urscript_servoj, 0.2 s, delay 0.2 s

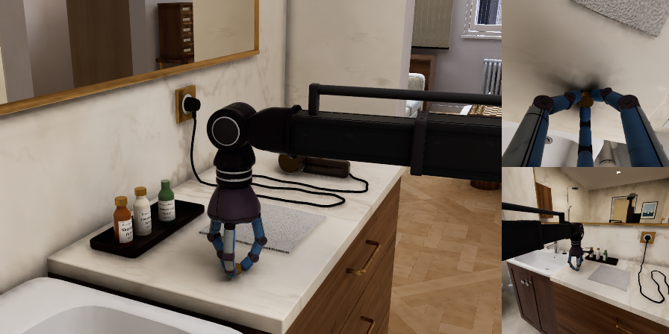R joints 84 154 160 0 -90 -160, 130 -750 16, 0 0 -100, 24 97 0, 18, tips 0 -15 146, 16 9 146, -16 9 146. Torso joints 642. Camera 922 -338 476, -86 -41 -30, -43 90 0
servoj([1.4654, 0.154, 0.160, 0.0019, -1.5690, -2.7974])
rq_move(223)
set_thumb([0.000, -0.015, 0.146])
set_index([0.016, 0.009, 0.146])
set_middle([-0.016, 0.009, 0.146])
set_torso([0.642])

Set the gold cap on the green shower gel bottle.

rq_move(249)
set_thumb([0.000, -0.006, 0.142])
set_index([0.004, 0.003, 0.140])
set_middle([-0.004, 0.003, 0.140])
set_torso([0.680])
